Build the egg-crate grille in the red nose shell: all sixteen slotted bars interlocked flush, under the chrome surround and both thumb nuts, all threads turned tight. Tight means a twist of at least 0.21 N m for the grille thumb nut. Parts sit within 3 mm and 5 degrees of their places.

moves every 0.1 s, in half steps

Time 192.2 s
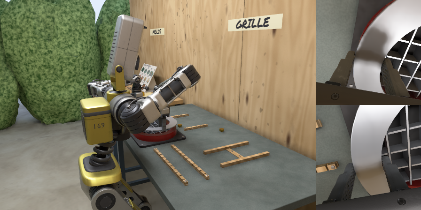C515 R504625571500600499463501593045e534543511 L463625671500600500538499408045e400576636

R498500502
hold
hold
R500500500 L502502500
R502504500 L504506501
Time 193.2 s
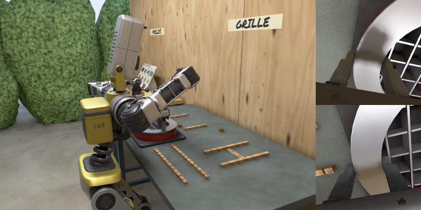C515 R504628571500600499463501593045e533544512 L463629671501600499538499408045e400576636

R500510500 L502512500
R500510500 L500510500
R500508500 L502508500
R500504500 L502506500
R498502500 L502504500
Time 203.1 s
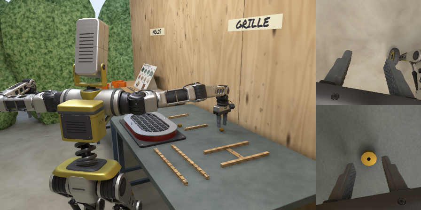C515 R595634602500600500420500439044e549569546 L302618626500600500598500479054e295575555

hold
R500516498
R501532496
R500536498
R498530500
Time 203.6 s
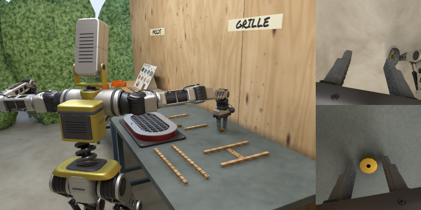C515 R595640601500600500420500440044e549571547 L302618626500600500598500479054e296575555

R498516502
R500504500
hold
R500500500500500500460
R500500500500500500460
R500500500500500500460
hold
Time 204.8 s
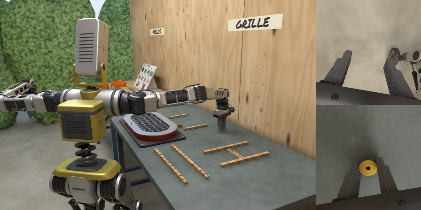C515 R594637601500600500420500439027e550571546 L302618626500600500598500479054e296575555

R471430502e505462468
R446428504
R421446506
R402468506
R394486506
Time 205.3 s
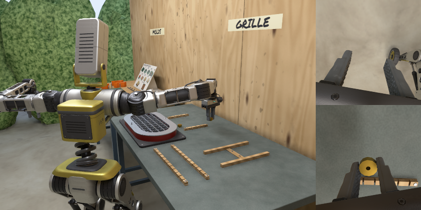C515 R575623603501600500420501439027e551564535 L302618626500600500598500479054e296575555

R391496508
R391500508
R391500508
R389500509e498492508
R389502509e496484518
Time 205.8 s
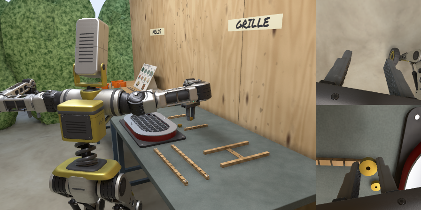C515 R545623605501600500420501439027e552564533 L302618626500600500598500479054e296575555

R390502507e495484523
R391500508e493484531
R391500508e491484537
R391500508e487482546
R391500508e482478553
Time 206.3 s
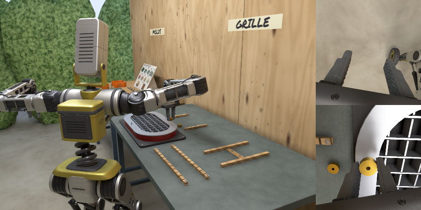C515 R515623607501600500420501439027e549559542 L302618626500600500598500479054e295575555

R391500508e476474560
R391500508e471476565
R391500508e464478570
R391500508e457478572
R391498508e449476572
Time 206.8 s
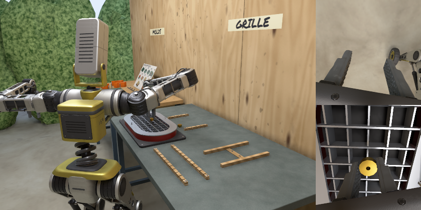C515 R486623609501600500420500440027e540552561 L302618626500600500598500479054e295575555

R391500508
R395500509
R402502508
R419504506
R444506504
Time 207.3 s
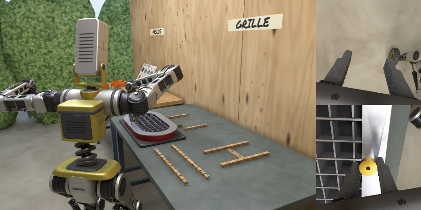C515 R460624611501600500420500439027e523549579 L302618626500600500598500479054e296575555

R469504503
hold
R498500500
hold
hold
R502504500
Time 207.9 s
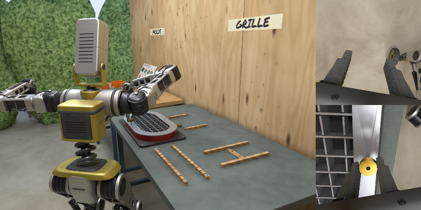C515 R457624611500600500420500440027e520549581 L302618626500600500598500479054e296575555

R503508503
R502508502
R498506502
R498502498
R501500496
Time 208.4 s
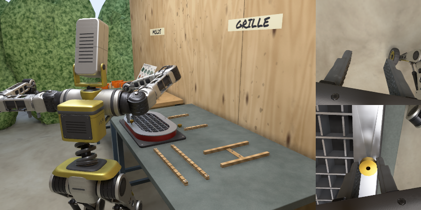C515 R458626611500600500420500440027e520550582 L302618626500600500598500479054e296575555

R502502498
R503502503
R501502504
R498502502
R498506502
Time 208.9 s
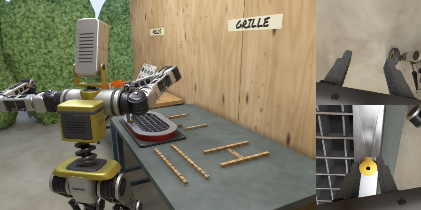C515 R458627611500600500420500439027e520550582 L302618626500600500598500479054e295575555

R500508500
R500506500
hold
hold
R500502500500500500511
hold
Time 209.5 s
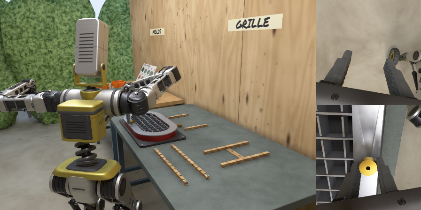C515 R458628611500600500420500439038e520551582 L302618626500600500598500479054e295575555

hold
hold
R500492500
R500474500
R520470503500496500500e514484483
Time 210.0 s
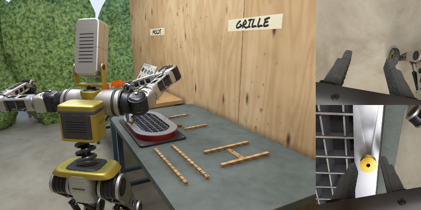C515 R458624611500600500421500439038e520550582 L302618626500600500598500479054e295575555

R557482511502490500500e539494466
R587496516500484500500e555508455
R600502519500480500500e559516450
R602502519500478500506e555518449
R604502520500478500500e546518451
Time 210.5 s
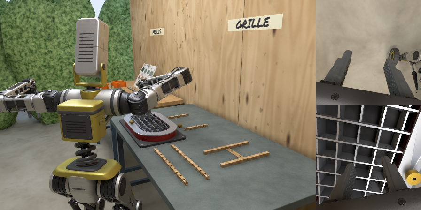C515 R483623616500600500432500427044e534552570 L302618626500600500598500479054e296575555

R604502520500480500500
R604502522500480500500
R604502520500480498500
R602502519500478498500
R602504519500478498500
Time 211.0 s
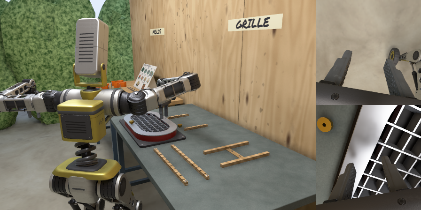C515 R511624621500600500448500415044e543557558 L302618626500600500598500479054e296575555

R604508520500480498500
R596518520500480500500e507510489
R582532517500482500500
R559540511500488498500
R532540505500494498500
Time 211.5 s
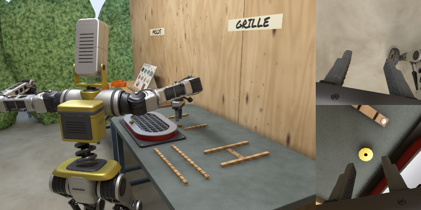C515 R533631625500600500461500408044e545561556 L302618626500600500598500479054e296576555

R512528503
hold
hold
hold
hold
R500518502
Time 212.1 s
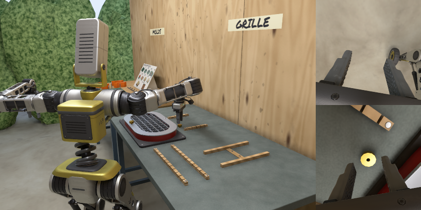C515 R533634626500600500461500408044e545563556 L302618626500600500598500479054e296576555

R500534502
R500538500
R500530500
R500518500
hold
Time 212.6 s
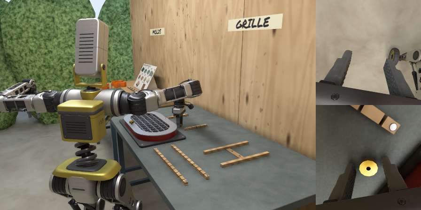C515 R533642626500600500461500408044e545566557 L302618626500600500598500479054e296576555

hold
R500498500500500500460
R500498500500500500460
R500500500500500500461
hold
R500498500
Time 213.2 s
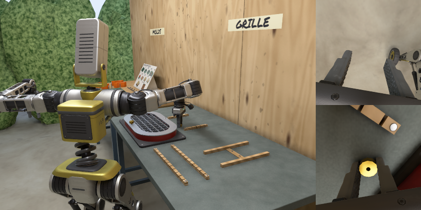C515 R533642626500600500461500408027e545566557 L302618626500600500598500479054e296576555

R500484500
R498464502
R489440502
R478426505
R452434512
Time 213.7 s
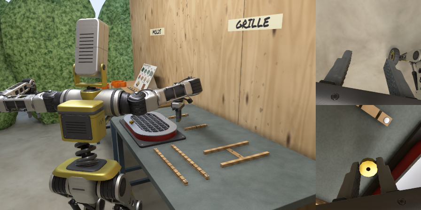C515 R531630626500600501461501408027e545562556 L302618626500600500598500479054e296576555

R428452518e479470530
R419474522
R423494521
R442506513
R463508508
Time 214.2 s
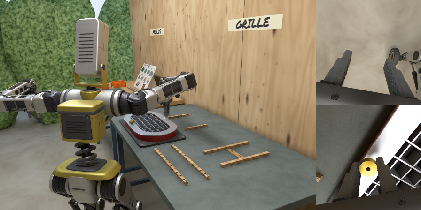C515 R512624631501600500461500408027e539557565 L302618626500600500598500479054e296575555

R483504504
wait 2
R500500500
hold
R502506502
R502510502
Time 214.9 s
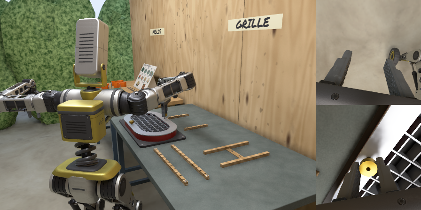C515 R510625632500600500461500408027e538558566 L302618626500600500598500479054e296575555

R498508502
R496504501
R498504498
R499504494
R502504498
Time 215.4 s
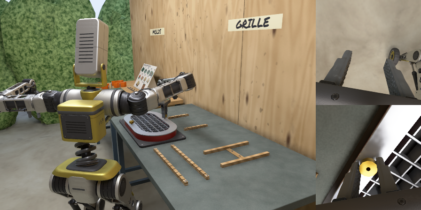C515 R510626632501600501461501408027e538558566 L302618626500600500598500479054e296575555

R503502503
R501502504
R496502501
R498504500500500500500
R500508500
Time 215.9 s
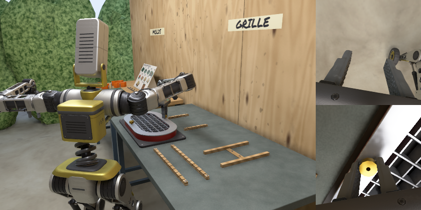C515 R510627632500600500461500408027e538559567 L302618626500600500598500479054e296575555

R500506500
hold
hold
R500504500500500500511 L518500502500496500484
R500504500500492500500 L540502503500492500500
R500504500500456500500 L567502505500486500500
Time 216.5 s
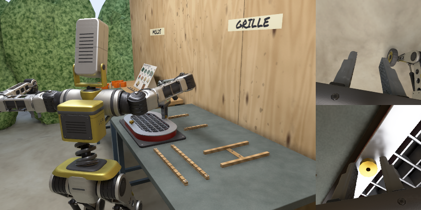C515 R510628632500600500463500407038e538559567 L306618626500600500598500482038e296575555

R500500500500418500500e500500500 L587502506500482500500
R500500500500400500500 L599502506500478500500
R500500500500398500500 L603502505500476500500
R500500500500398500500 L607502506500478498500
R500498500500396500500 L608504504498478498500
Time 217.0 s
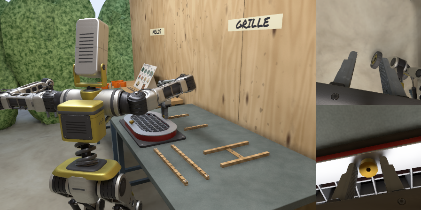C515 R510628632500600500548500412038e538561567 L333619628500600501600500501038e297573565

R500500500500396500500e500502502 L606504502498476500500
R500500500500396500500 L606502502500476500500
R500500500500396500500 L607502500500478498500
R500502500500404500500 L607502498500478498500e537484572
R502500500500440500500 L606504496500478500500e542482575
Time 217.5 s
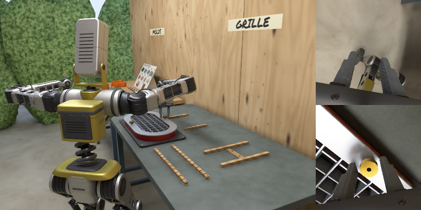C515 R510628632500600500599500489038e539562567 L362620628500600500597500522038e305570585

L606502494500478500500e552484578
L607504492500478498500e562490578
R500500500500500500500 L607502492500476498500e565486572
L605502489500476498500
L606502487500478500500
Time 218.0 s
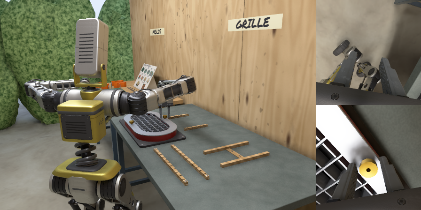C515 R510628632500600500600500499038e539563567 L391620625500600501591500543038e322566605

L606502485498478500500
L604504483500478498500
L605504481500478498500
L605502479500478498500
L604502477500478500500
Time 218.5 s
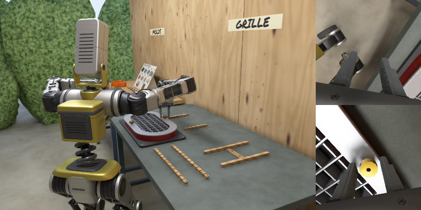C515 R510628632500600500600500498038e539563567 L420621621500600500580500560038e348565619

L604502477500476500500
L604502477500476498500
L602502474500478498500e600492504
L596504475500480498500
L587502477500482498500
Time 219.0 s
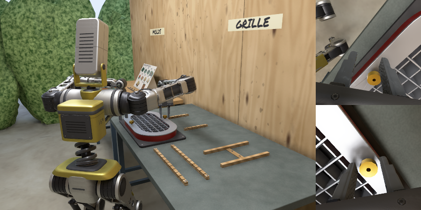C515 R510628632500600500600500498038e539562567 L448622614500600500565500576038e376564622

L564502482500486500500
L542502489500490500500
L520500494
hold
L500500500
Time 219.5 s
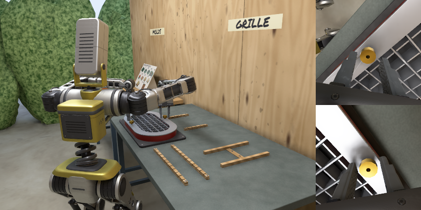C515 R510628632500600500600500498038e539562567 L458622611500600500559500581038e387564621

hold
L500502502
L500512502
R500502500 L500524500
L498528500
R500502500 L498524500
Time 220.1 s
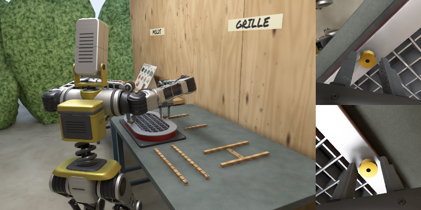C515 R510628632500600500600500498038e539562567 L458626611500600500559500581038e387566621

L500516500
L500508500
L500504500
hold
hold
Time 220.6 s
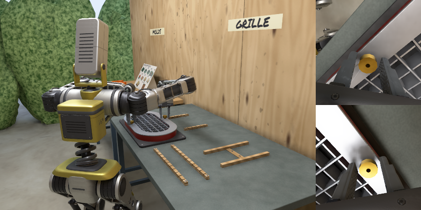C515 R510629632500600500600500498038e539563567 L458629611500600500559500581038e387567621

R500500500500500500462 L500500500500500500462
hold
hold
hold
R500502502500508500500 L502500502500508500500
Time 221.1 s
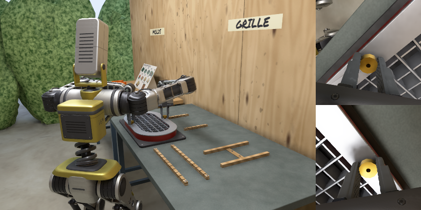C515 R510628632500600500600500498026e539563567 L458629611500600500559500581025e387567621

R500502502500546500500 L502500502500546500500
R500502502500588500500 L502500502500588498500
R500502500500606500500e498490502 L502500500500608498500
R500500500500610500500 L502500500500610500500
R500500502500612500500 L502500502500612500500
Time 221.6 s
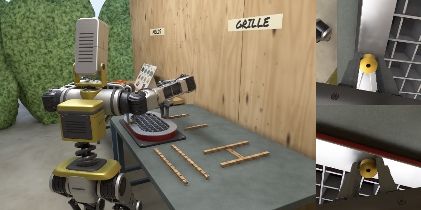C515 R510629632500600500572500430026e539561567 L458629611500600500598500519025e387568621

R500500502500612500500 L502498502500612500500
R500500502500610500500e495490503 L502498502500610500500
R500500502500610500500 L502498502500610500500
R500500502500612500500 L502498500500612500500
R500500502500612500500 L502498500500612500500
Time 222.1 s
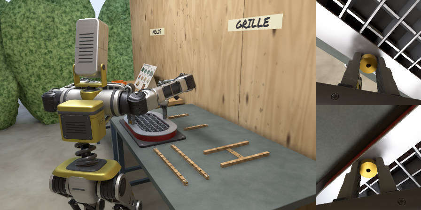C515 R510629632500600500476500403026e538560567 L458629611500600500565500424025e387570621

R500500502500610500500e495488503 L502498500500612500500
R500500502500610500500 L502498500500612500500
R500500502502612500500 L502498500500610500500
R500500502502612500500 L502498500500610500500
R500500502500610500500e496488501 L502498500500612500500
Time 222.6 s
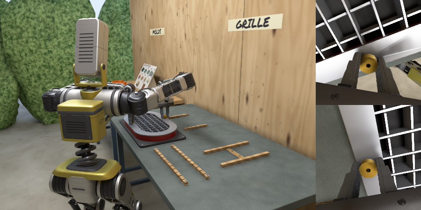C515 R510629632500600500404500473026e537558567 L458629611500600500467500405025e387571621

R500500502500610500500 L502498500500612500500
R500500502502612500500 L502498500500610500500
R500500502500612500500 L502498500500610500500
R500500502500610500500e493486503 L502498500500612500500
R500500502500610500500 L502498500500612500500
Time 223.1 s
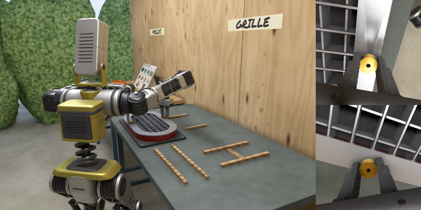C515 R510629632500600500428500569026e536555568 L458629611500600500402500481025e387571621

R500500502500612500500 L502498500500612500500
R500500502500612500500 L502498500500612500500
R500500502500610500500e502504498 L502498500500610500500
R500500502500610498500 L500498500500610500500
R500500502500612500500 L500498500500612500500
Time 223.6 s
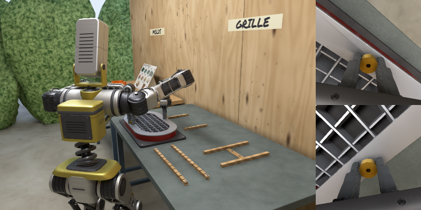C515 R510629632500600500523500597026e536554568 L458629611500600500434500575025e386572621

R500500502500604500500 L500498500500604500500
R500500502502564500500 L502498500500564500500
R500500502502524500500 L502498500500524500500
R500500502500504500500
hold
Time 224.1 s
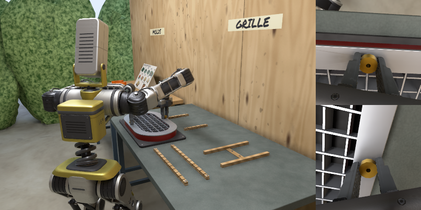C515 R510629632500600500568500574026e535553568 L458629611500600500479500598025e387572621

hold
R500500502500498500510 L500498502500498500511
hold
R500500500 L500498500
hold
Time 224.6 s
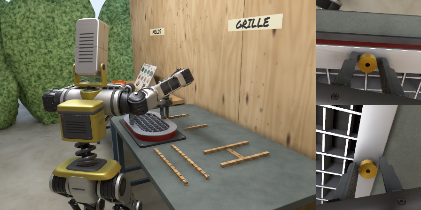C515 R510629632500600500567500574036e535553568 L458629611500600500478500598036e387572621

R500500498500492500500 L500500500500492500500
R500500500500456500500 L500500500500454500500
R500500500500416500500 L500500500500412500500
R500500500500398500500 L500500500500394500500
R500500500500394500500e502504498 L500500500500390500500
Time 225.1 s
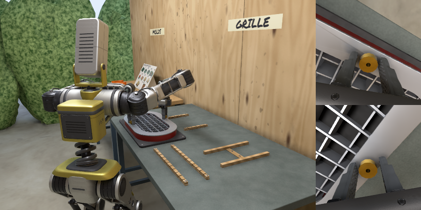C515 R510629632500600500521500598036e536555568 L458629611500600500431500572036e387572621

R500500500500392500500 L500500500500388500500
R500500500500392500500 L500500500500388500500
R500500500500394500500 L500500500500390500500
R500500500500394500500 L500500500500390500500
R500500500500392500500 L500500500500388500500
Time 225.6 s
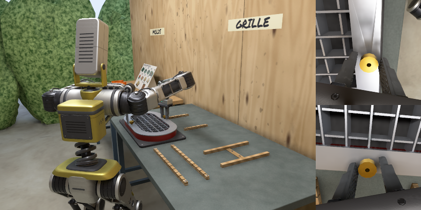C515 R510629632500600500429500570036e537557568 L458629611500600500403500476036e387572621

R500500500500392500500e502504498 L500500500500388500500
R500500500500394500500 L500500500500390500500
R500500500500394500500 L500500500500390500500e498490500
R500502500500394500500e502506498 L500500500500390500500
R500500500500394500500 L500500500500388500500
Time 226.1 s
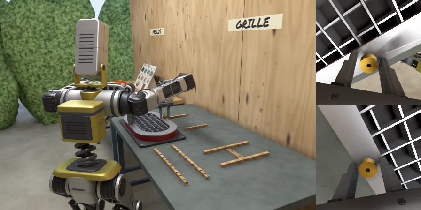C515 R510629632500600500403500477036e538559567 L458629611500600500472500404036e387570621

R500498500500392500500 L500500500500388500500
R500502498500392500500 L500502500500390500500
R500500500500394500500 L500500500500390500500
R500500500498394500500e500502500 L500500500500388500500
R500500500498394500500 L500500500500388500500
